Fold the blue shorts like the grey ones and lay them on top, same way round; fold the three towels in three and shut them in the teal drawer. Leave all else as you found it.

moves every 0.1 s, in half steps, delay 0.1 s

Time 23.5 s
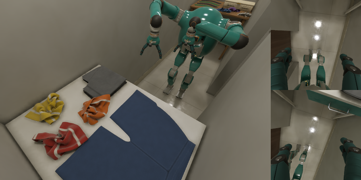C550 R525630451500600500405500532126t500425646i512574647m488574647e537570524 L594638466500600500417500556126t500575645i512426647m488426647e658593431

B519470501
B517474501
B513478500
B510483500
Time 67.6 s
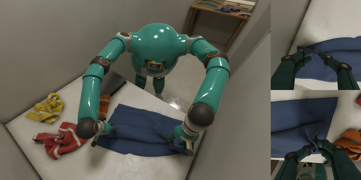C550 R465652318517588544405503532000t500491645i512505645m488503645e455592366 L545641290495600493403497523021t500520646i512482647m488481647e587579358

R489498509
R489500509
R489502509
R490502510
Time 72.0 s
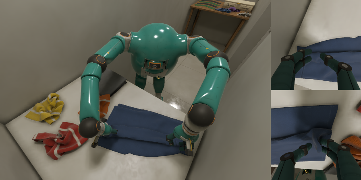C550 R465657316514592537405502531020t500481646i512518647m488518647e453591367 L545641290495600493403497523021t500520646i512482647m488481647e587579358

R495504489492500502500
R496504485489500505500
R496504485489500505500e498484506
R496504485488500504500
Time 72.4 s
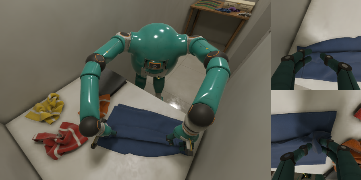C550 R464658313512594531405502531019t500482646i512517647m488517647e452589367 L545641290495600493403497523021t500520646i512482647m488481647e587579358

R494502484488500504500
R495500482488500504500
R495502482488500504500
R495502479489500505500
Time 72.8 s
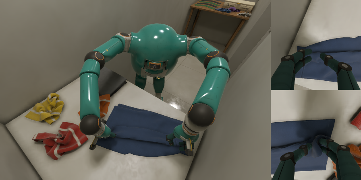C550 R463659309509597522405502531019t500482646i512517647m488517647e451587368 L545641290495600493403497523021t500520646i512482647m488481647e587579358

R493502478491500503500
R493502478491500503500
R491500477489500505500
R491500477489500505500
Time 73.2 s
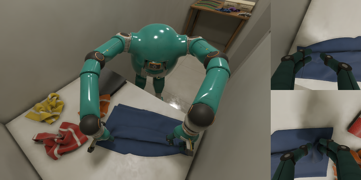C550 R461659304506599514405501531019t500482646i512517647m488517647e452588368 L545641290495600493403497523021t500520646i512482647m488481647e587579358

R491500477489500505500
R493502476488500504500
R493500478488500504500
R493500478489500505500
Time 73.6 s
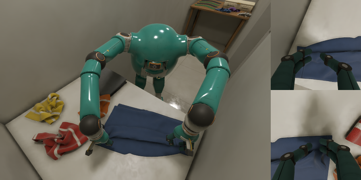C550 R459660299503600506405501531019t500482646i512517647m488517647e452588368 L545641290495600493403497523021t500520646i512482647m488481647e587579358

R493500478489500505500
R495502479491500503500
R495500482491500503500
R497500486489498505500
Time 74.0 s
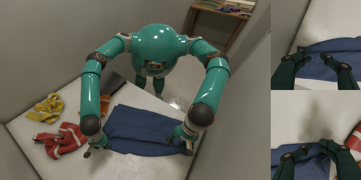C550 R458660294500600499405500531019t500482646i512517647m488517647e453588367 L545641290495600493403497523021t500520646i512482647m488481647e587579358

R497498486488498504500
R498496489491500503500
R497494491493500503500
R500490490493500503500
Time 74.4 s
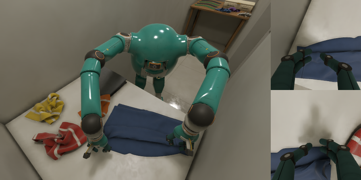C550 R457659291497600491405500531019t500482646i512517647m488517647e452586368 L545641290495600493403497523021t500520646i512482647m488481647e587579358

R500486490493500503500
R500482493493500503500
R499480494493500503500
R499480494494500501500
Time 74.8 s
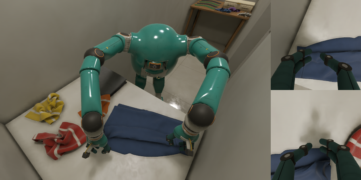C550 R457655289495599486405499531019t500482646i512517647m488517647e451583369 L545641290495600493403497523021t500520646i512482647m488481647e587579358

R500478493494500501500
R502478494493500503500
R501478496
R501478498496500502500
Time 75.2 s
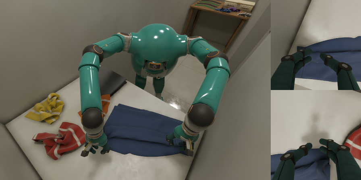C550 R457650288494598482405499531019t500482646i512517647m488517647e451580370 L545641290495600493403497523021t500520646i512482647m488481647e587579358

R501484498496500502500
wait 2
R500500500
hold
R507498505t500493500i500507500m500507500 L499500502t500507500i500493500m500493500
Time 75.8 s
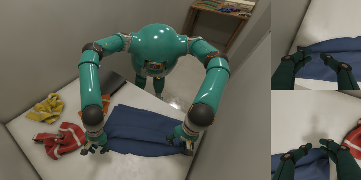C550 R457648288493598481405499531019t500482646i512517647m488517647e450578371 L545641290495600493403497523021t500520646i512482647m488481647e587579358

R517500514500496500500t500484500i500516500m500516500e497480508 L497500508497502501500t500515500i500485500m500485500
R527500521500494500500t500477500i500523500m500523500 L497502512496504499500t500517500i500483500m500483500
R532500524500494500500t500474500i500527500m500527500 L495502514496504499500
R534502525500492500500t500480500i500520500m500520500 L495506514498504499500
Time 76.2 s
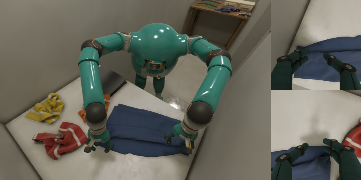C550 R462648291493598480404499528054t500464646i512534647m488534647e449574373 L545641292496599491403498525050t500534646i512468647m488467647e590576359

R534500525500492500500i500512499 L495504514498504499500
R535500526500492500500 L494508515496506499500
R537502528500492500500e489492509 L496508517496506499500
R535502526500490500500i500501500e490494508 L497510515496504499500
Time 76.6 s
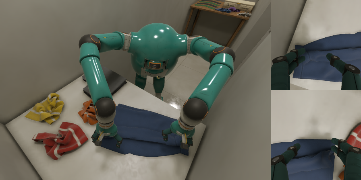C550 R469649297494598480402498522085t500448646i512550647m488550647e447570375 L544642295496599488404499528057t500538646i512464647m488463647e593573360

R532502527502490501500e495492507 L496512517496506499500
R532500527502492501500 L496514517497506498500
R532502527500492500500 L496514517497506498500
R531502526500490500500 L496516517496506499500
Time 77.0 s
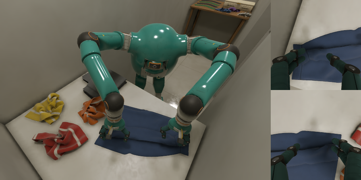C550 R477649303494598480401497516086t500448646i512551647m488550647e447568377 L543645299497599486405501532057t500538646i512464647m488463647e596571360

R528502526502490501500 L496516517496504499500
R528502526502490501500 L499518516496504499500
R526504525500490500500 L499520516496506499500
R524504526500490500500 L498520518496506499500
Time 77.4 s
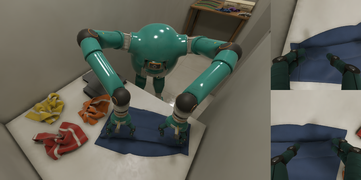C550 R483649309495598479400497508086t500448646i512551647m488550647e447566378 L542649302496598482407503536057t500538646i512464647m488463647e598570361

R521504526500492500500 L497518515496506499500
R517504524500492500500 L497518515498506499500
R516506523502494501500 L500520514498504499500e499494502
R515512520503496499500 L500522514
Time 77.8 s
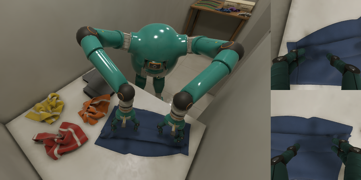C550 R487650315496598479400496501086t500448646i512551647m488550647e446564379 L542653306496598480409505540057t500538646i512464647m488463647e599569361

R515520520 L498522513
R512528518 L499526512500500500500
R511530515 L500526510
R511532515e497516493 L499526512
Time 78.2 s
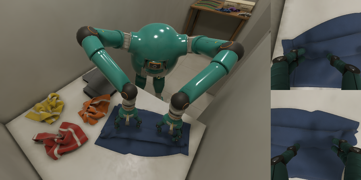C550 R490655319496598480400496500086t500448646i512551647m488550647e447565378 L542658308496598479409505540057t500538646i512464647m488463647e599570361

R510532514e493522493 L500524510
R505526511 L502520508
hold
R502502501
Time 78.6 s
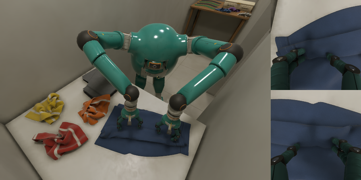C550 R492661321496598480400496500086t500448646i512551647m488550647e446568377 L542663310496598479409505541057t500538646i512464647m488463647e599571361

L500500500
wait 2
R500502500
L500502500
hold
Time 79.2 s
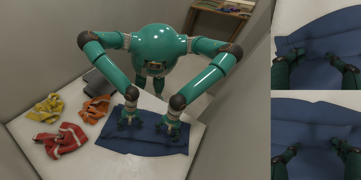C550 R492661321496598480400496500086t500448646i512551647m488550647e447568377 L542663311496598479409505540057t500538646i512464647m488463647e599571361

hold
R500502500 L500502500
hold
hold
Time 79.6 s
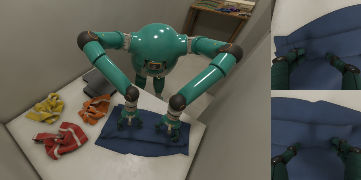C550 R492662321496598480400496500086t500448646i512551647m488550647e447568377 L542664310496598479409505540057t500538646i512464647m488463647e599571361

hold
R498502499 L500502500
hold
R500502500
L499502497
R500502500
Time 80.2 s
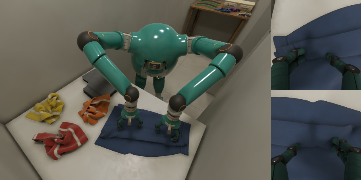C550 R492662321496598480400496500086t500448646i512551647m488550647e447569377 L542664310496598479409505540057t500538646i512464647m488463647e598572360

hold
L500500500
R501502498
L500502500
hold
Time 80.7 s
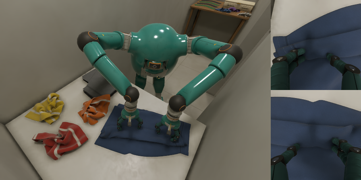C550 R492662321496598480400496500086t500448646i512551647m488550647e447569376 L542664310496598479409505540057t500538646i512464647m488463647e598572360

hold
hold
R500502500 L500502500
R500504500 L500504500
R500506500 L500506500
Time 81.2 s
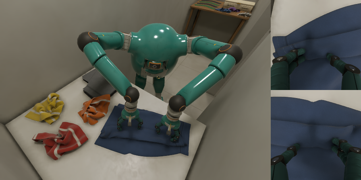C550 R492663321496598480400496500086t500448646i512551647m488550647e447569376 L542665310496598479409505541057t500538646i512464647m488463647e598572360

hold
hold
hold
Rt500500499 Lt500500499
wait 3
R500502500
hold
hold
Rt500500501 Lt500500501
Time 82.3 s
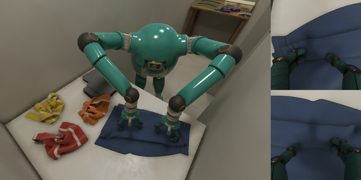C550 R492663321496598480400496500086t500448646i512551647m488551646e447570376 L542665310496598479409505541057t500538646i512464647m488463647e598572360

Rm500501500
hold
Rm500501499
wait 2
R498502496 L499502494
R496500488 L497500486
R496500481t500500499 L495500482
R497500479 L496500481
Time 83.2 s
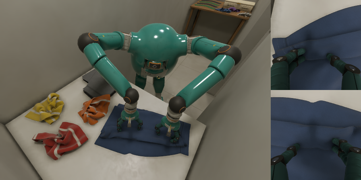C550 R491663319496598480400496500086t500448646i512551647m488551646e447570375 L541665308496598479409505541057t500538646i512464647m488463647e597574360

R496498481 L496498481
R495496479m500500501 L496498481
R495498479 L496498481t500500499
R496500481 L496500481
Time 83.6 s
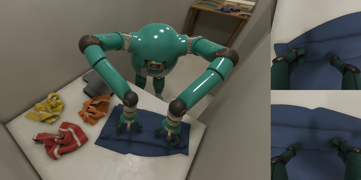C550 R490663314496598480400496500086t500448645i512551647m488551647e448572374 L540665304496598480409505541057t500538646i512464647m488463647e596576359

R496500481 L496500481
R496500481 L495498479
R497500483 L497498483
Lt500500501
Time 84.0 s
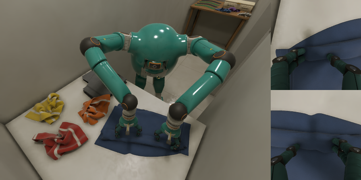C550 R490663310497598480400496500086t500448645i512551647m488551647e449574373 L540665300496598480409505540057t500538645i512464647m488463647e594579358

hold
hold
L498500499
hold
R498500492 L497502493
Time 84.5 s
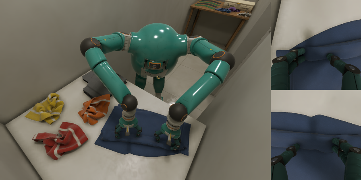C550 R490663310496598480400496500086t500448645i512551647m488551647e449574373 L539665299496598479409505541057t500538646i512464647m488463647e594579358

R497500483 L499502484
R496502481 L496502481
R496500481 L495500479
R496500481 L496500481
